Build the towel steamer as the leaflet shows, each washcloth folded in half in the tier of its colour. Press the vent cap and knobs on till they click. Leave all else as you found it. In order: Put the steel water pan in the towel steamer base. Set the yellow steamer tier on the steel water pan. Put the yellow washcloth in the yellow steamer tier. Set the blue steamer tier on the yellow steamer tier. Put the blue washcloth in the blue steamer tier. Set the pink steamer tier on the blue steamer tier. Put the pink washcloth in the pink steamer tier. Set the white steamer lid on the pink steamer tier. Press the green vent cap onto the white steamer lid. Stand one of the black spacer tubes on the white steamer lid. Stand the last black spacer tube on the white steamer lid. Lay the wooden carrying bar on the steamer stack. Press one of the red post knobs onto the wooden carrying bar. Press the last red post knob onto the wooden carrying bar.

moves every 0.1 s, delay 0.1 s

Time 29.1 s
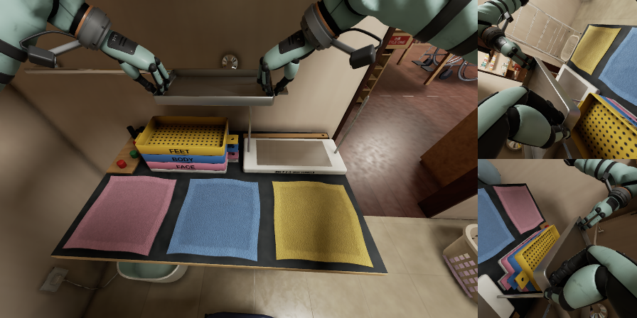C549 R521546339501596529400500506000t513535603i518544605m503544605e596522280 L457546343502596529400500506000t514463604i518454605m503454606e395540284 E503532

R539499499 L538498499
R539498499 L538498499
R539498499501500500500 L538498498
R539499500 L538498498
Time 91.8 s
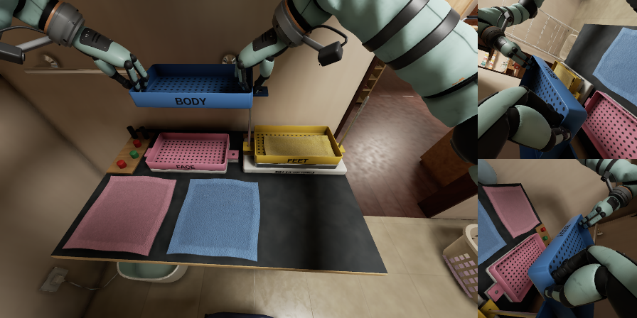C549 R512545340501595530400499505000t513537604i518546605m505546605e586536288 L448545343501596529400500505000t513465604i518457606m505456604e390535279 E503532

R539498499 L538498498t506466478i496528483
R538499499 L538498499
R538499499 L538498499501500501500
R539499500t506534477m499486492 L538498499
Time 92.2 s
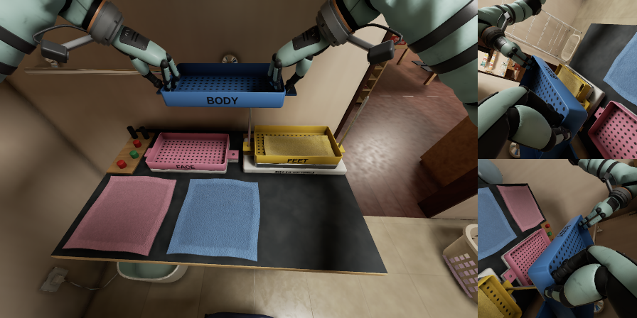C549 R526545340501595530400499505000t513537604i518546605m505546605e594537284 L463545343501596529400499505000t513465604i518457606m505456604e396535284 E503532

R539498500 L538498499
R538498499 L538498499
R537498499500500500500 L537498499
R537498499 L537498498
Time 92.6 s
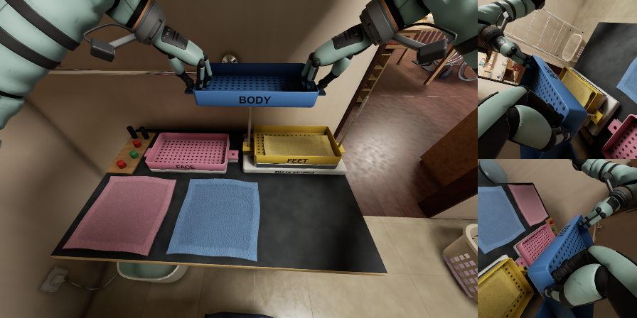C549 R543545340500595530400499505000t514537604i518546605m507546605e603538279 L480545343500595530400499505000t513466604i518457606m505456604e405534291 E503532

R538498500 L537499499
R538498500 L538498499
R537499500 L537498500
R537499501 L537499501
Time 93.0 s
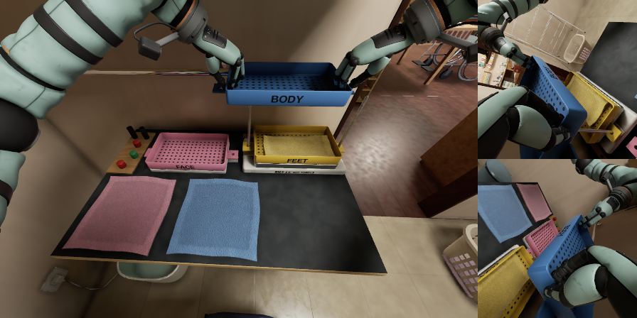C549 R560545340500595530400499504000t514537604i518546605m507546605e610539273 L496545343500596530400499505000t513466604i518457606m505456604e417533296 E503532

R535500502 L535499502
R528499502 L528500502
R520498502 L519499501
R509498500 L509498500
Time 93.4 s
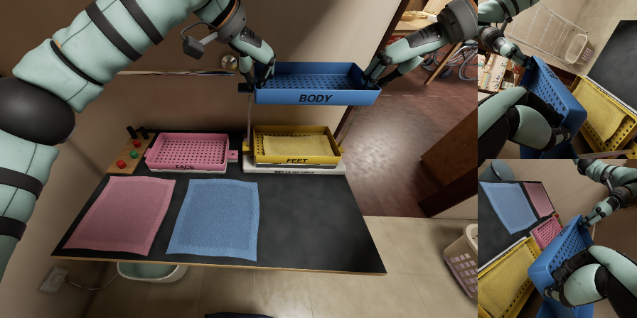C549 R574546341500595530400498504000t514537604i518546605m507546605e613539269 L510545344500596529400498505000t513466604i518457606m505456604e430532299 E503532

R501498499
Rt506534478m498485492
hold
L499499499
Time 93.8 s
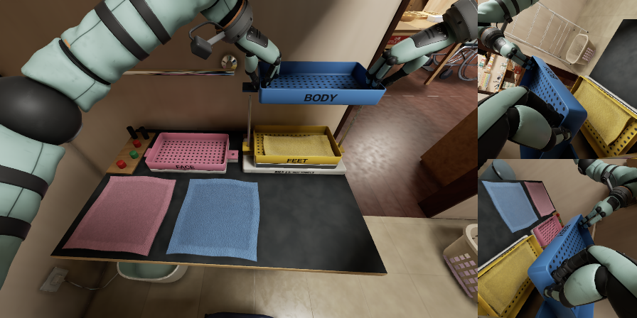C549 R575546342500595530400499505000t514537604i518546605m504546605e614539269 L512545344500595530400499505000t513466604i518457606m505456604e432531299 E503532

Rm501487493
R498498499 L498499498
R497498498 L497499498
R497498498i497476487m499486492
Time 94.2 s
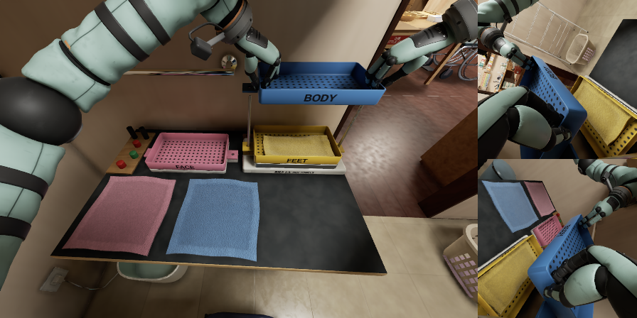C549 R575546342500595530400499504000t514537604i518545605m506546605e614539269 L512545344500595530400499505000t513466604i518457606m505456604e432532299 E503532

L498498499
hold
hold
R499499499 L499499498e501498500
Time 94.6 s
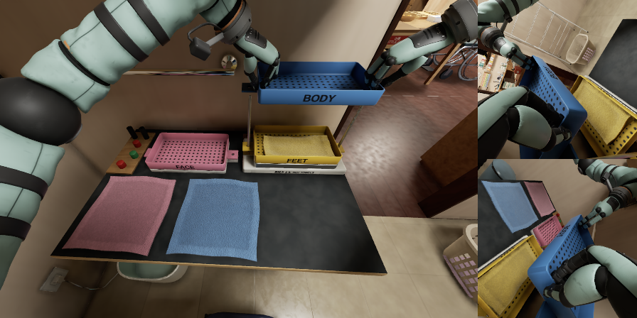C549 R575546342500595530400499505000t514537604i518545605m505546605e614539269 L512545344500595530400499505000t513466604i518457606m505456604e432532299 E503532

R500501499 L499502498501499501500
R500502499501500500500 L500503499
R500503500 L500504499
R500504500 L500504499
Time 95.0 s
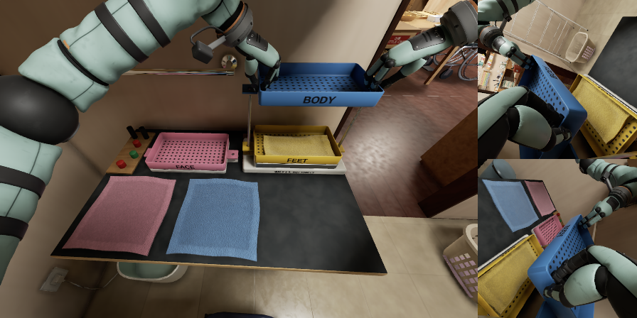C549 R575547342500595531400499504000t514537604i518545605m505546605e614539269 L512547344499595531400498504000t513466604i518457606m505456604e432531299 E503532

R500503500501499500500 L500504499501500499500t507466478m499510495
R500503499 L499504499
R499504498 L499504498
R499503498 L499504498m503508496
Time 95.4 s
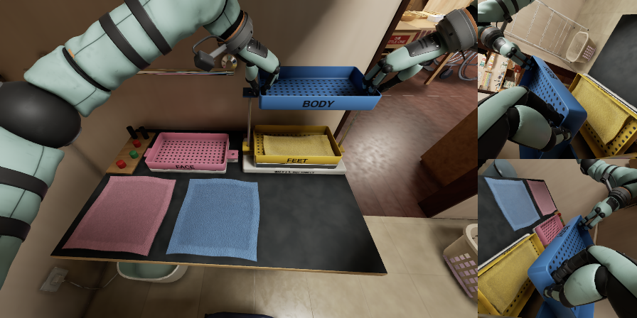C549 R576549342500595531400499503000t514537604i518545605m505546605e615541268 L512549344500595531400499504000t513466604i518457606m501456605e431533299 E503532

R499503499 L499504499
R499504499 L499504499
R499504499 L499504499t506466478m501510494
R499504499 L499504499
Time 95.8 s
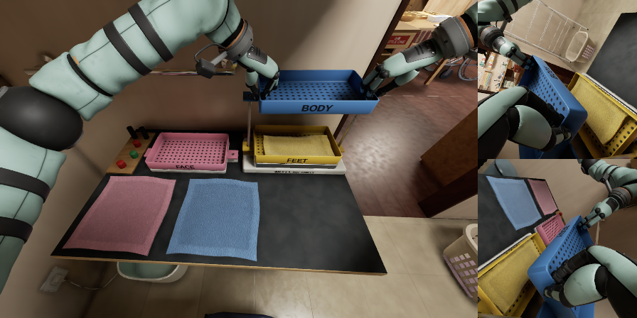C549 R576552342500595532400499503000t514537604i518545605m505546605e615542268 L512552345500595531400499504000t514466604i518457606m505456605e431535300 E503532

R499504499 L499504499
R499504499 L498504498
R499503499 L498504498
R499502499
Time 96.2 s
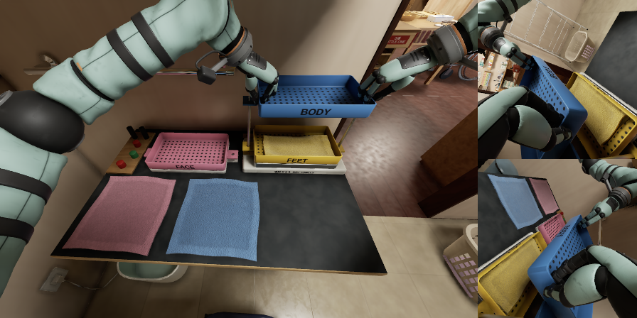C549 R576554342500595531400499503000t514537604i518545605m505546605e616544268 L512554344500595531400499504000t514466604i518457606m507456604e430536300 E503532

R499500499
L499499499m497511494
hold
hold
R499501499 L499501498
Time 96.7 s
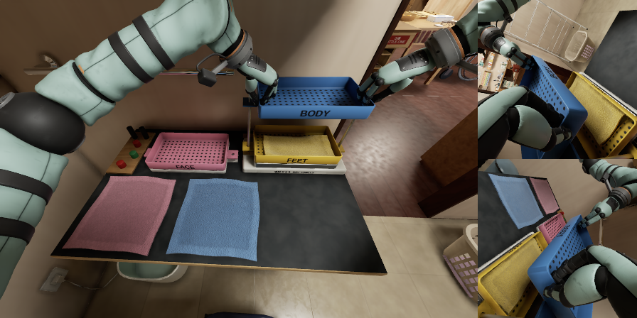C549 R576555342500595531400499503000t514537604i518545605m505546605e616544267 L512555345500595531400499504000t514466604i518457606m507456604e430537300 E503532

R499506499 L499506498
R499513499 L498513499
R499519499 L498519499
R499521499 L499521499
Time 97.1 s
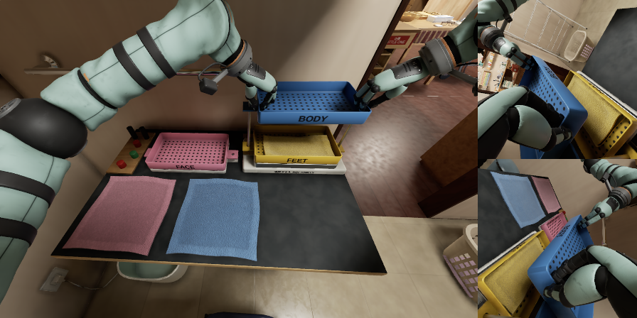C549 R576560342500595531400499503000t514537604i518545605m505546605e616546267 L512560345500595531400499504000t514466604i518457606m507456604e429539300 E503532

R499520499 L499521499
R499520499 L499521498
R499521499 L498521498
R499521499 L498521499
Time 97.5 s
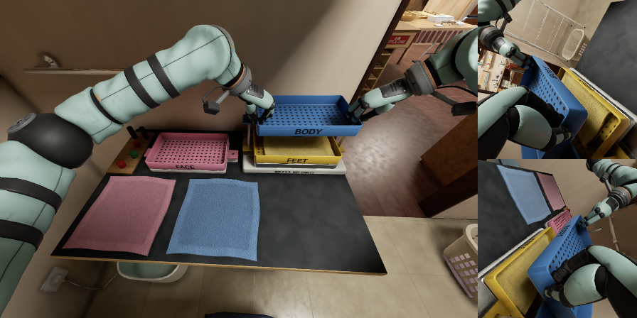C549 R576570342500595531400499503000t514537604i518545605m505546605e617552265 L512570345500595531400499504000t514466604i518457606m507456605e428545300 E503532

R500521499 L499521499
R500521499 L499521499
R499521499 L498521499
R499517499 L498518499m497512493
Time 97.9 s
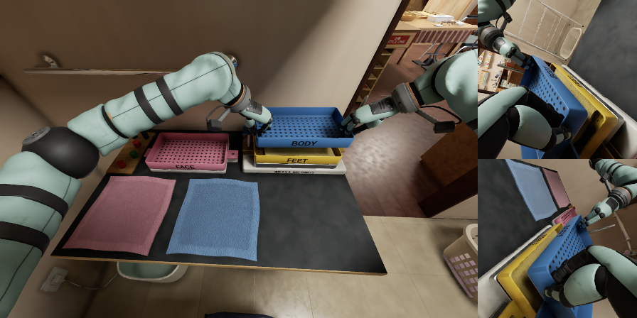C549 R576580342500595531400498503000t514537604i518545605m505546605e618557264 L512580345500595531400499504000t514466604i518457606m507456605e427551299 E503532

R499513498e499505500 L498513499
R500507499t505533478m500486491 L499506498
L499501498t507466478m499510495
hold
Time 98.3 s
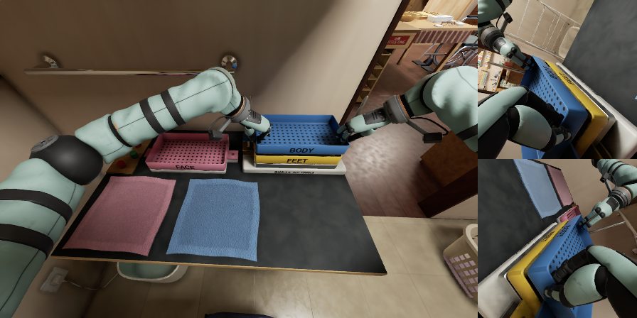C549 R576586342500595531400499503000t514537604i518545605m503546605e618560262 L512586344500595531400499504000t514466604i518457606m504456605e426555299 E503532

Ri497476486m502487493 Lt507466478m500509495
Lm502507496
R499499499 L498500499
R499501499t506533479m503488494 L498502499
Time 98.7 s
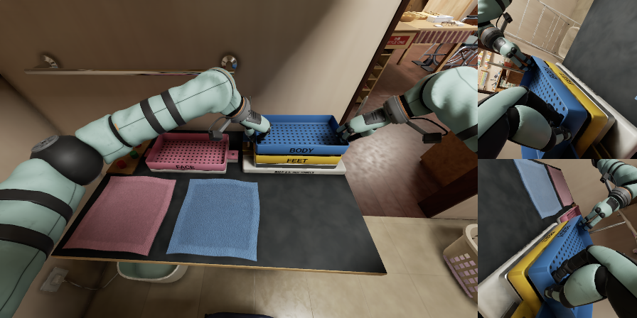C549 R576586342500595531400499503000t513537604i518545605m501546605e618560263 L512586345500595531400499504000t514466604i518457606m503456605e426555299 E503532

R500502499 L499502499t506466478m501509495
R500502499 L499502499
R499502499 L498503499
R499502499 L498503499m499511494
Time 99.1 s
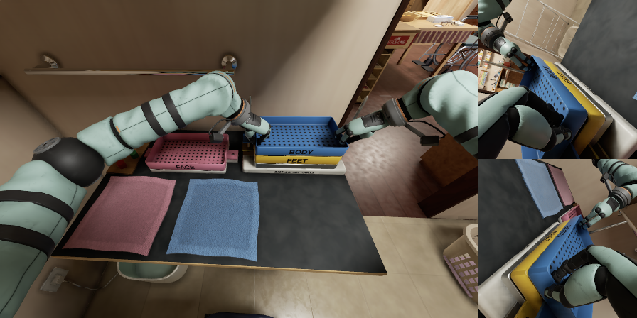C549 R576588342500595531400499503000t513537604i518545605m500546605e618561262 L512588345500595531400499504000t514466604i518457606m505456605e426556299 E503532

R500502500 L498502499
R500503500 L499504499
R500504500 L499505500m500510495
R499499500m504487493 L499499500
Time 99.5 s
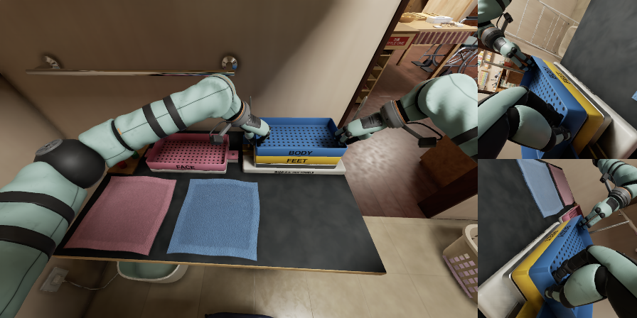C548 R576589343500595532400498503000t513537604i518545605m501546605e618562263 L513588345501595532400499504000t513466604i518457606m504456605e427557300 E503532

hold
R500499500 Lm499511494
hold
hold
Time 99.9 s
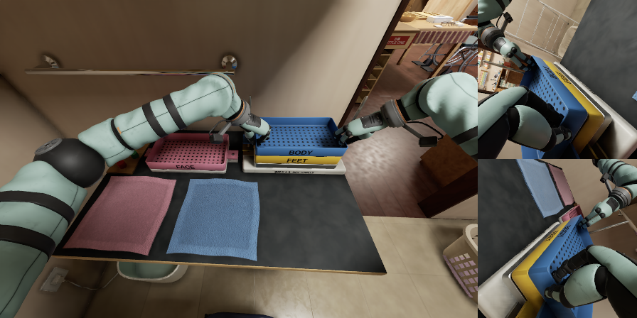C549 R576588343500595532400499503000t513536604i518545605m500546605e618562263 L512588345500595531400499504000t514466604i518457606m507456605e427557299 E503532

Lm497512493
R499498499 L499498499
hold
L499499499
hold
Rt505533479i497475485m504487492 L499498499
R499498499
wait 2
Rt504526486i498481490m504489494 Lt505473485i497522488m498509494
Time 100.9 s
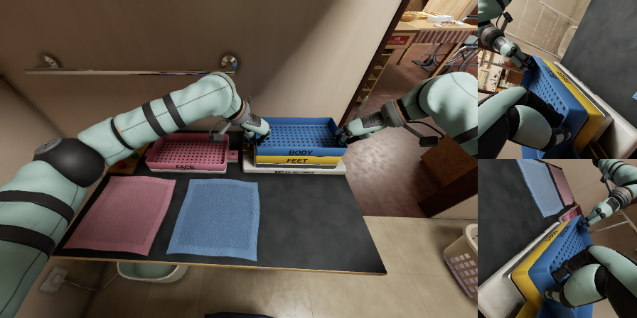C549 R576588342500595531400499503000t513536604i518545605m500546605e618561262 L512588345500595531400499504000t514466604i518457606m506456605e426557299 E503532

Rt501510496i499493497m502496498 Lt501490496i499508497m499503498
Rt500499500i500501500m499500500 Lt500501500i500499500m500499500
Ri500501500m496501500 Lt500501500i500498500m501499500
Rt500498500i500502500m498502500 Lt500501500i500498500m501498500
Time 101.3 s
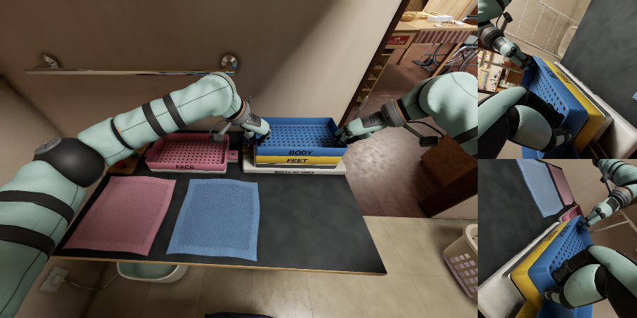C549 R575588342500595531400499503000t513534604i518547605m501547605e618561262 L512588345500595531400499504000t514468604i519456606m506455605e426557299 E503532

Rt500498500i500502500m499502500 Lt500501500i500498500m501498500
Rt500494500i500505500m500505500 Lt500505499i500493499m500494500
Rt500493500i500506500m501506500 Lt499507500i500492499m499493500
Ri500504500m502504500 Lt499505500i500494499m498495500
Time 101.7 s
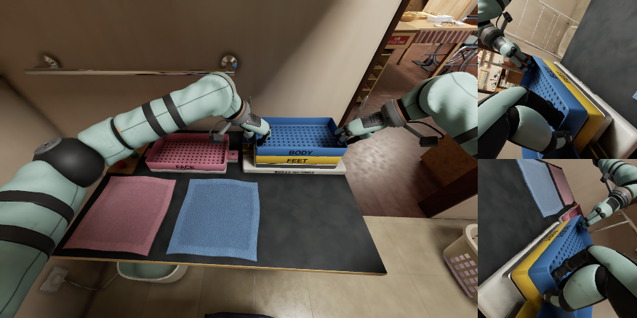C549 R576588342500595532400499504007t513531604i518550605m500550605e618561262 L512588345500595531400499504006t514470604i519452606m507451605e426557299 E503532

Rm502501500 Li499497500
Rm502500500 Lm498499500
Lm498500500
Rm501500500
hold
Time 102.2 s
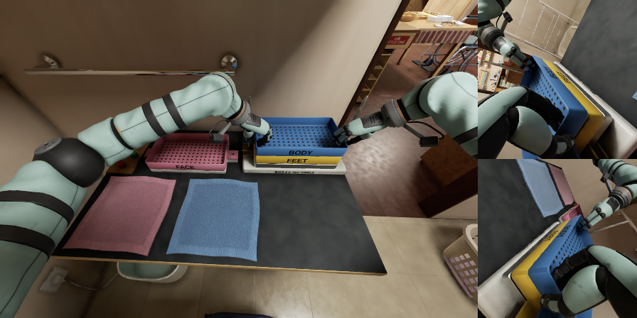C549 R576588342500595532400499504014t513526604i518553605m503553605e618561262 L512588345500595531400499504015t513474604i518447605m504447605e426557299 E503532

hold
R499491498499501499500t500494500i500505500m500505500 L499491498t500506500i500494500m500493500
R499482497498502499500t500488500i500511500m500511500 L498483496499500499500t500512500i500488500m500488500
R494477490498506500500t500488500i500512500m500512500 L494477490497498498500i500488500m500488500
